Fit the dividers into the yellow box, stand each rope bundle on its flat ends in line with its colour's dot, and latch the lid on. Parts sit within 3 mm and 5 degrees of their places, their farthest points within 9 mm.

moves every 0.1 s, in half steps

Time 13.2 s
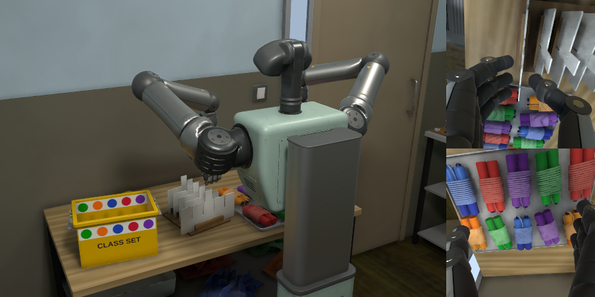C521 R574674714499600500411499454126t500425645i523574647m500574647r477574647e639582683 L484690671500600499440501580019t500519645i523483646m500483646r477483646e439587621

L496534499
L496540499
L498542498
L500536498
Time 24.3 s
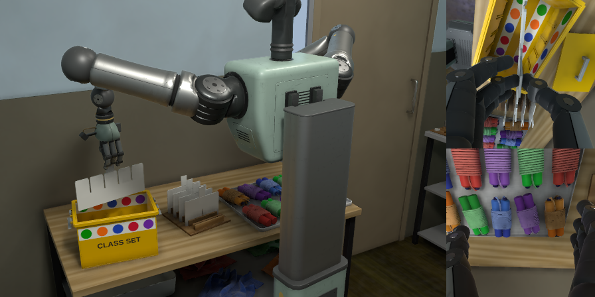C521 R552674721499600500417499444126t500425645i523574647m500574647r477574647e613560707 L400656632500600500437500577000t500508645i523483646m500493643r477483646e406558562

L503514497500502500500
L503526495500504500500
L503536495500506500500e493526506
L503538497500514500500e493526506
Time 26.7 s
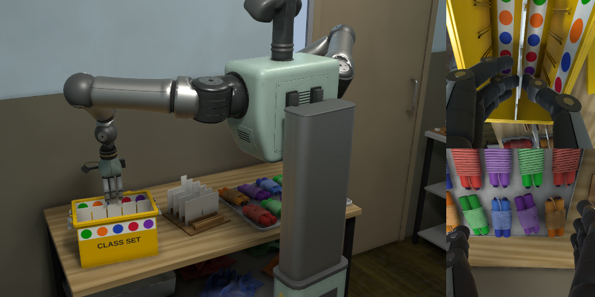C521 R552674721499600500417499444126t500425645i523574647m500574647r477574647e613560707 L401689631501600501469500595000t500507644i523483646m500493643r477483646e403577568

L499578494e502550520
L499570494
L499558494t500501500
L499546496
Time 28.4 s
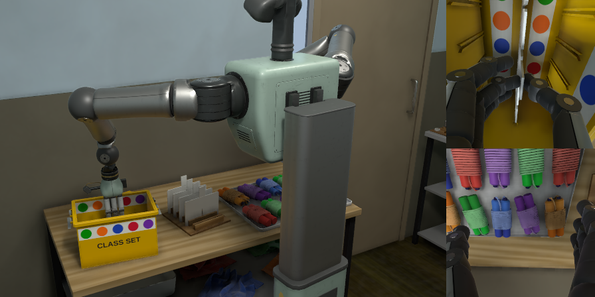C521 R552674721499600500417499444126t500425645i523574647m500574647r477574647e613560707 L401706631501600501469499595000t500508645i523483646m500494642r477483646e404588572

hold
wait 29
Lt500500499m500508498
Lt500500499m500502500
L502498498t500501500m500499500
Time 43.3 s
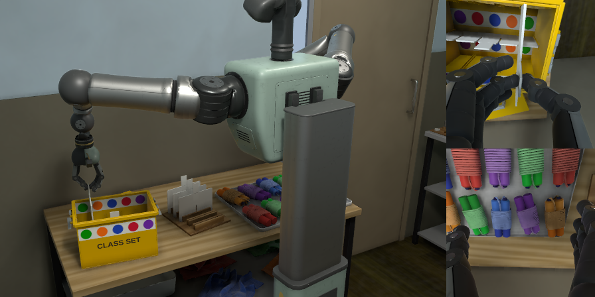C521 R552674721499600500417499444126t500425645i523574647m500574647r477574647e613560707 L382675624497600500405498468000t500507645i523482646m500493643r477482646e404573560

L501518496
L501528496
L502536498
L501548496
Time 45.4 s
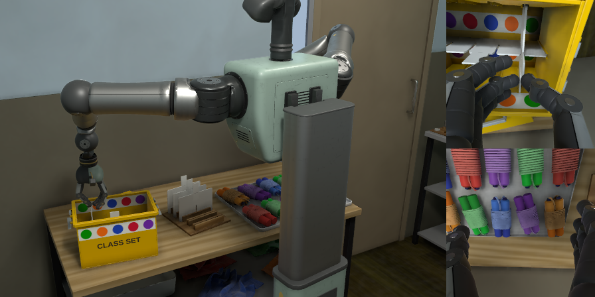C521 R552674721499600500417499444126t500425645i523574647m500574647r477574647e613560707 L385690626497600500404497472001t500509645i523481646m500491643r477481646e403581563

L556440539500522500500t500508500i500496500m500494502r500496500
L574464553500528498500t500509500i500497500m500493502r500497500
L586482563500534498500i500499500m500495502r500499500
L590496564498536498500i500501500m500497502r500501500
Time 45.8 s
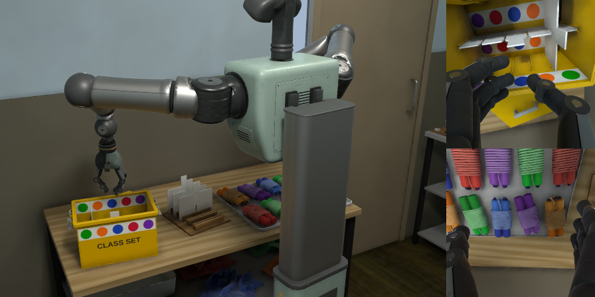C521 R552674721499600500417499444126t500425645i523574647m500574647r477574647e613560707 L401683638497600501400498494015t500517644i523478646m500484645r477478646e404577570

L590502564498536500500i500503500r500503500
L593502565500536500500m500499501e516496580
L592502563500536498500i500503500r500503500e521496581
L590502564500536498500i500503500r500503500e525500583
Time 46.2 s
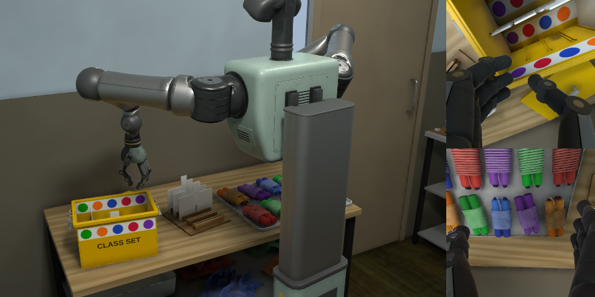C521 R552674721499600500417499444126t500425645i523574647m500574647r477574647e613560707 L420684652498600500402498522018t500518644i523481646m500483646r477481646e407577586

L590504564500536500500e532502585
L588504562500536500500e538502586
L590504564500536498500e542502585
L590502564502536498500
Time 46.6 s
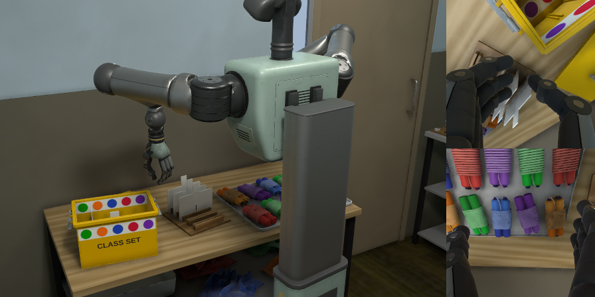C521 R552674722499600500417499444126t500425645i523574647m500574647r477574647e613559707 L439685666499600500412499547018t500518644i523483646m500483646r477483646e415577604

L590504564502536500500
L587504560500536500500
L585504559500534500500
L580508556500532498500
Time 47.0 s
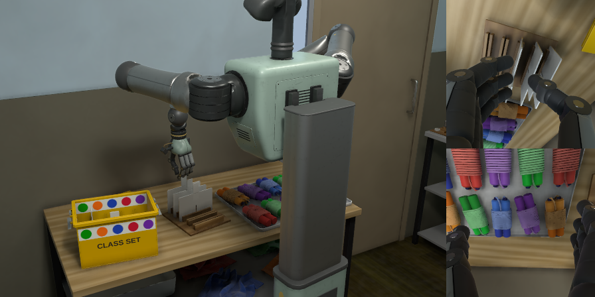C521 R552674722499600500417499444126t500425645i523574647m500574647r477574647e613559707 L458686680499600500427499569018t500518644i523483646m500483646r477483646e427578621

L571516550500528498500
L558524540502524500500
L543530527502518500500
L523526513502510500500
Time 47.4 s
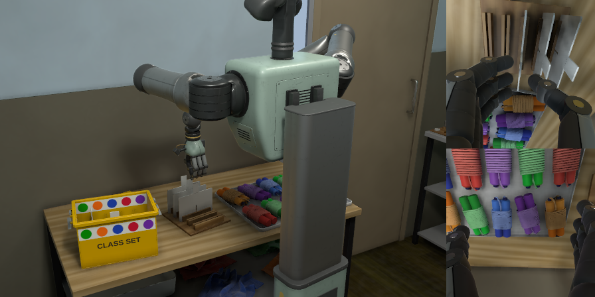C521 R552674722499600500417499444126t500425645i523574647m500574647r477574647e613559708 L470692689500600500440500580018t500518644i523483646m500483646r477483646e439583631

L509518504
L500508500
L499502496500500500500
hold
hold
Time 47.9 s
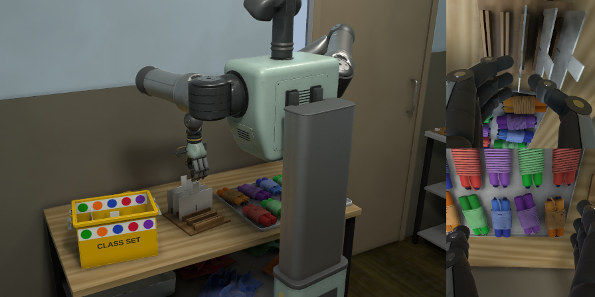C521 R552674722499600500417499444126t500425645i523574647m500574647r477574647e613559707 L470694689500600500440500580018t500518644i523483646m500483646r477483646e441585633

hold
hold
hold
L497498495
hold
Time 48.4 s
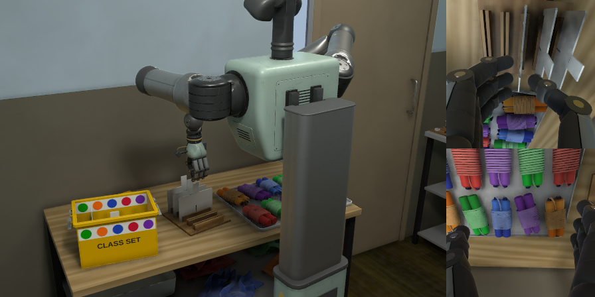C521 R552674722499600500417499444126t500425645i523574647m500574647r477574647e613559707 L470694689500600500440500580018t500518644i523483646m500483646r477483646e440584632

hold
hold
L500510498
L500522498
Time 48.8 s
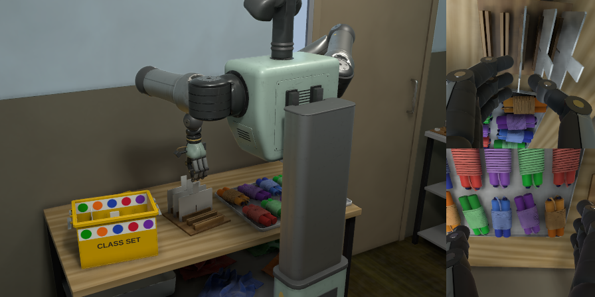C521 R552674722499600500417499444126t500425645i523574647m500574647r477574647e613559708 L470695689500600500440500580018t500518644i523483646m500483646r477483646e441585633

L501534496
L500538498
L500534498
L499524496e512510508
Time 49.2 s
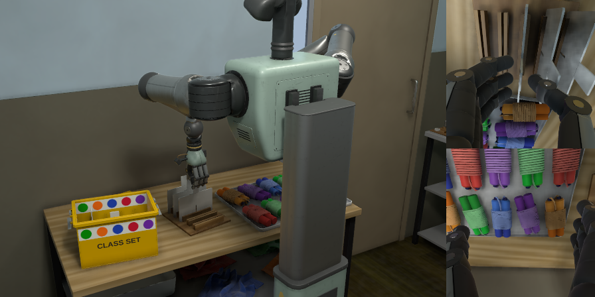C521 R552674722499600500417499444126t500425645i523574647m500574647r477574647e613559708 L470703690500600500440500580018t500518644i523483646m500483646r477483646e442590633

L501512496e507506503
Le505504503
L499498496
hold
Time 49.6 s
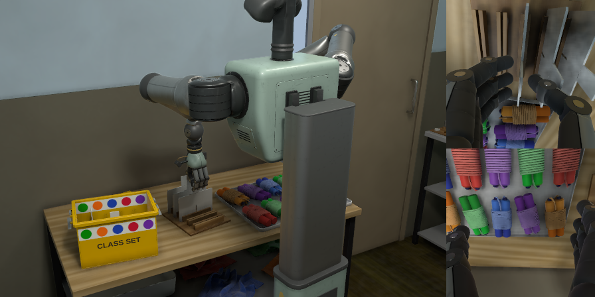C521 R552674722499600500417499444126t500425645i523574647m500574647r477574647e613560707 L470704689500600500440500580018t500518644i523483646m500483646r477483646e443591634

Lt500492500m500508500
Lt500489500m500514495
Lm500515494
Lm500512494
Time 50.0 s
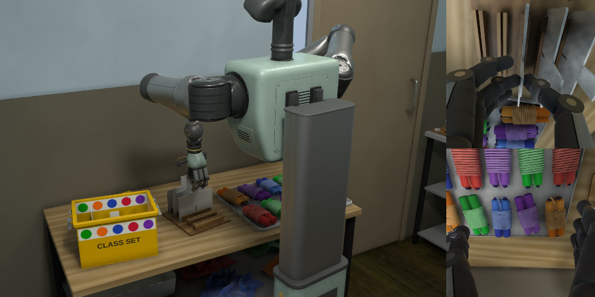C521 R552674722499600500417499444126t500425645i523574647m500574647r477574647e613560707 L470704689500600500440500580000t500511645i523483646m500494643r477483646e443591634

Lt500495499m500511495
Lt500493497m500514493
Lt500490496m500515492
Lt500488495
Lt500486493
Lt500485492
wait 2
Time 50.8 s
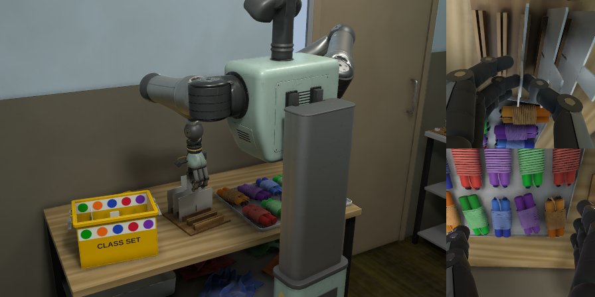C521 R552674722499600500417499444126t500425645i523574647m500574647r477574647e613560707 L470704689500600500440500580000t500509644i523483646m500494643r477483646e443591634

L499490496
L499478496
L500456498
L500434498
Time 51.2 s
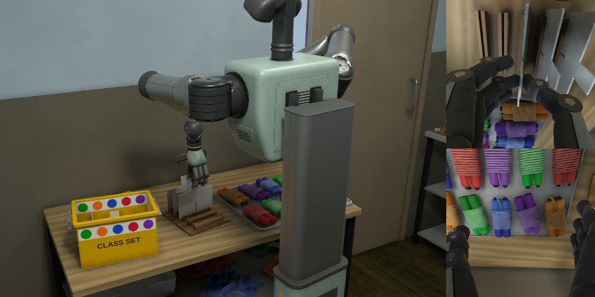C521 R552674722499600500417499444126t500425645i523574647m500574647r477574647e613560707 L470700689500600500440500580000t500509644i523483646m500494643r477483646e442588633

L499412494
L494400491
L489396488500498500500
L484394483500494500500
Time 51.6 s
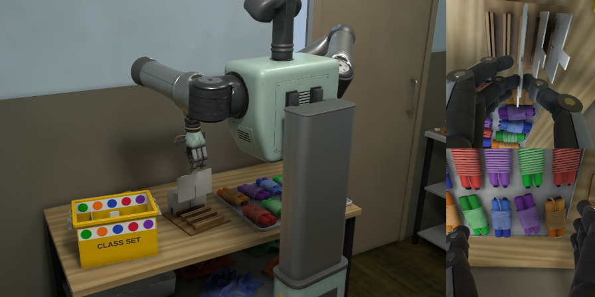C521 R552674722499600500417499444126t500425645i523574647m500574647r477574647e613560707 L469679688500600501440499580000t500509644i523483646m500494643r477483646e437575630

L474398475498492500500e477436470
L464408467498490498500e473440463
L449418458500486498500e466438450
L439434448500482500500e464444442
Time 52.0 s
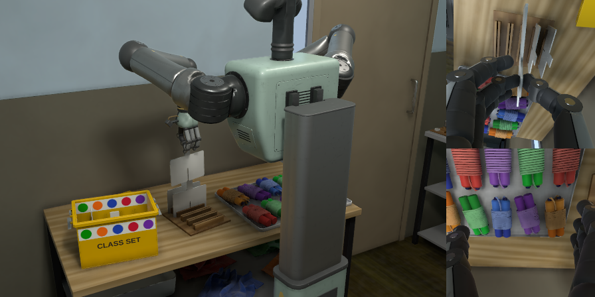C521 R552674722499600500417499444126t500425645i523574647m500574647r477574647e613560707 L461659682500600501433499574000t500509644i523483646m500494643r477483646e430561620

L429452440500478500500e456464434
L421472434498478500500e451484429
L417486431498476500500e450496425
L414496429500474500500e454502424
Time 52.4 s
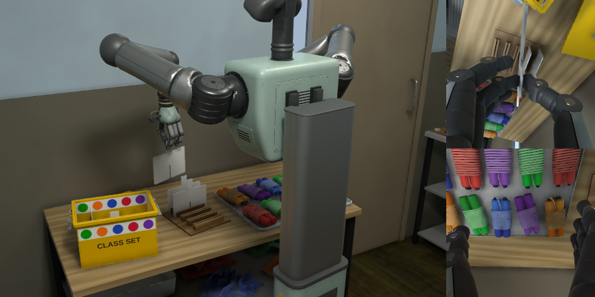C521 R552674722499600500417499444126t500425645i523574647m500574647r477574647e613560707 L445652669500600500422499562000t500509644i523483646m500494643r477483646e419555604

L414502429500476500500
L416502429498476500500
L416500429498474500500
L414502429500474500500
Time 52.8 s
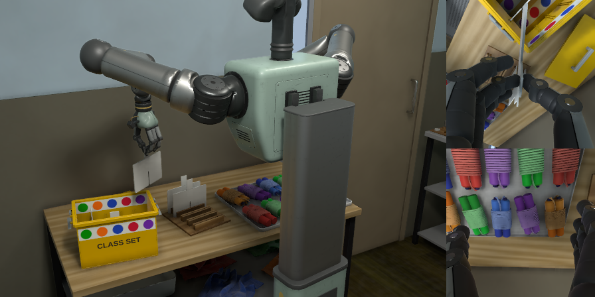C521 R552674721499600500417499444126t500425645i523574647m500574647r477574647e613560707 L427653654500600500411500546000t500509644i523483646m500494643r477483646e410558586

L417502431500476500500e479510425
L416502429500476500500e484510428
L419502432500476502500e487514435
L419504432498476502500e491514441
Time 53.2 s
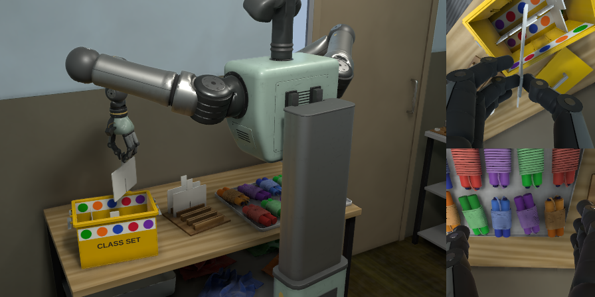C521 R552674721499600500417499444126t500425645i523574647m500574647r477574647e613560707 L408654639500600500404500529000t500509644i523483646m500494643r477483646e406560568

L431508442498480500500e494514454
L444512453500484500500e496514466
L464514467500488502500
L484510483
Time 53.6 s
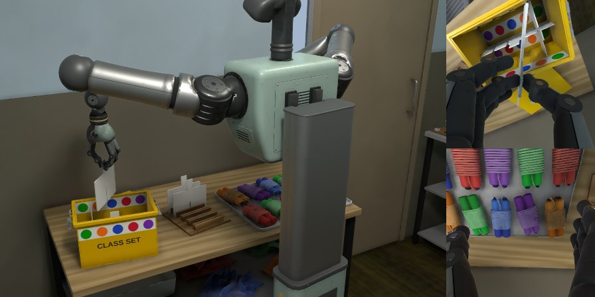C521 R552674721499600500417499444126t500425645i523574647m500574647r477574647e613560707 L396656629500600500401500517000t500509644i523483646m500494643r477483646e405564559

L497504495
hold
hold
L502498498
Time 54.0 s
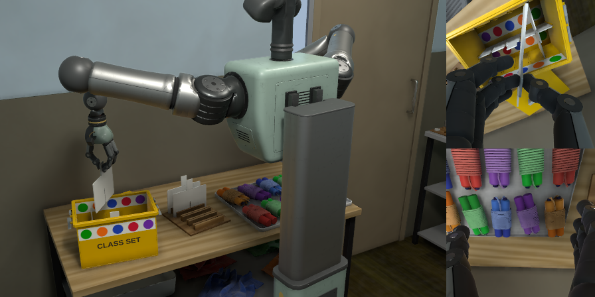C521 R552674721499600500417499444126t500425645i523574647m500574647r477574647e613560707 L395657628499600500401499516000t500509644i523483646m500494643r477483646e405564558

L502500498
L502506498500498500500
L502514500502498498500
L502526502502494498500
